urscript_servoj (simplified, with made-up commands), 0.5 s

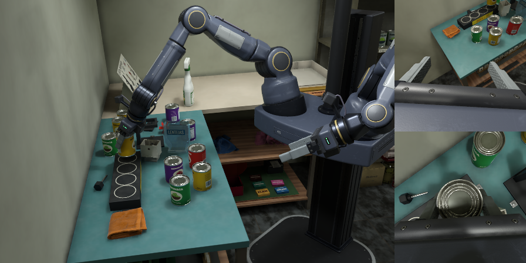R joints 23 50 -5 81 111 -33 93, 554 -517 113, 21 -46 -86, -91 -41 0, 67. L joints 18 21 0 121 69 43 26, 457 151 283, 44 -74 -51, -90 -37 -24, 110. Torso joints 561. Base. Camera 1189 619 766, -60 -67 -44, -73 68 -4
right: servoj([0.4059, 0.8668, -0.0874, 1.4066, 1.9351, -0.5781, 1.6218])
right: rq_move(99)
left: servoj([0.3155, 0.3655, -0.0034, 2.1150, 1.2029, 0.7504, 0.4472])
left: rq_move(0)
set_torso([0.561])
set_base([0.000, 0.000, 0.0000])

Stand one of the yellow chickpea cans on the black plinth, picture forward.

right: servoj([0.4067, 0.9141, -0.1104, 1.3938, 1.9031, -0.5453, 1.6690])
right: rq_move(123)
left: servoj([0.3160, 0.3655, -0.0035, 2.1154, 1.2032, 0.7507, 0.4463])
set_base([0.000, 0.000, 0.0003])
